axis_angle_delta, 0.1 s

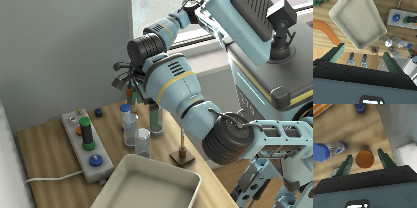R 389 -495 93, 23 -4 -97, -14 -99 0, 71. L 468 0 426, 0 0 -100, 0 -100 0, 110. Base. Camera 729 874 1201, -24 -73 -63, -95 32 -1

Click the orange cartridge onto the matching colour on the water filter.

right position: 0.0 0.0 -0.1; rotation: 0.16 0.99 0.00 8.4
left position: 0.0 0.0 0.0
base: 0.0 0.0 0.0
